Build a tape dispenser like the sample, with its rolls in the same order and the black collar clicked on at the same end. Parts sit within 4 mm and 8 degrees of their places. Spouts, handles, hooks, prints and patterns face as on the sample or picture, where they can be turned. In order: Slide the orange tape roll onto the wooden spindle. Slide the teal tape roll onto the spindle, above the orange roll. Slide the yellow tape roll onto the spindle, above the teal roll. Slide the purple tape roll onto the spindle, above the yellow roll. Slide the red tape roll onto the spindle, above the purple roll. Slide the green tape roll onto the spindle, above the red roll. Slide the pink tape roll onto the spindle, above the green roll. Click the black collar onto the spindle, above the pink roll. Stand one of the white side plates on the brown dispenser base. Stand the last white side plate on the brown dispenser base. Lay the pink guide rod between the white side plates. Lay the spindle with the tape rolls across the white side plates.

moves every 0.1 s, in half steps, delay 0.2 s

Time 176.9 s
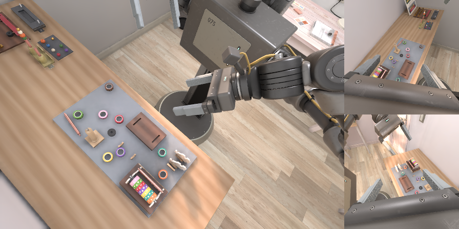C564 R507585353530557423417477450110e444570445 L524596307424564510535527590110e620571261

hold
B500500506
B500500521
L502500499 B500500538
R505500496 L505500496 B500500548
B500500544
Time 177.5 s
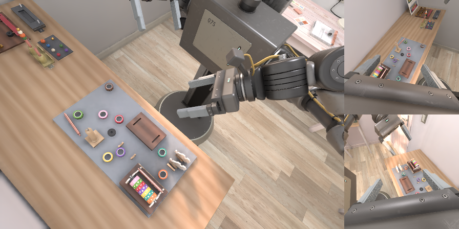C564 R510585348534557425420477445110e442570436 L529596304424564506529527592110e628571263

B500500531
hold
R492500507 L494500506
hold
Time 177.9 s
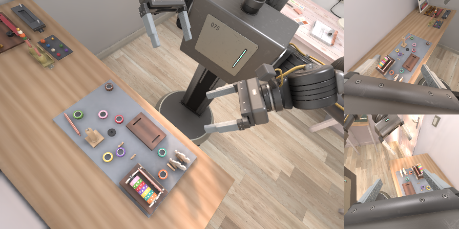C564 R517585340541557429425477438110e440570422 L541596298423564498520527594110e642571268

hold
hold
R504498498
L500498500
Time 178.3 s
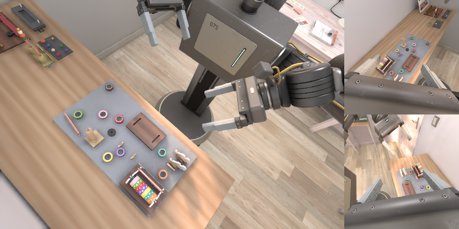C564 R516585341541557429425477438110e440570423 L539597298423564499521527594110e641571267

hold
hold
hold
R504516482506506499460 L514500481500494500500
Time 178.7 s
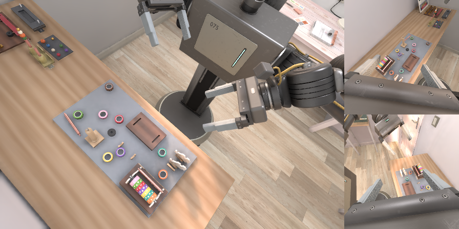C564 R516585341541557429425477438110e440570423 L539596298423564499521527594110e641571267

R507534462512514498460 L528500459500488500500
R512552439518522495460 L542500443500482500500
R515564423522528495460 L552500433500478500500e560504510
R516572418522532495469 L555500431500476500500e570498516
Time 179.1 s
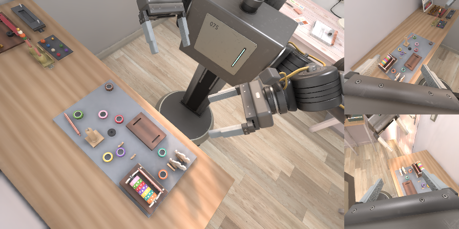C564 R516590336537560429421481442097e441569418 L543596293424564494516527595110e644572267

R516572421522534495500 L557500434500476500500e567500518
R516574421522534495500 L560500439500476500500e566500521
R515574419520536496500e562478409 L559500442500478500500e562502521
R514574417519536497500e566480413 L550500454500482500500
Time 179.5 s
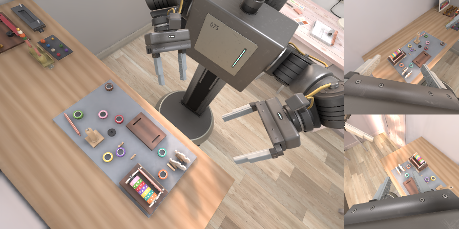C564 R520607317523572434408494462059e451566391 L556596277426564480497527596110e661573271

R514572417517538498500e569494410 L537500468500486500500
R513572420517538498500e575498413 L518500483
R512572418514538497500e581498419
R512570418512538498500e584510420 L500500500
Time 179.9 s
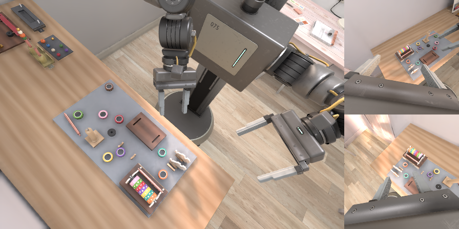C564 R523622300508580441401500487059e466563373 L564596270428564473488526596110e668574273

R513572420512538498500e587524418
R514574422512538500500
R513576424509536500500
R510586440507530501500
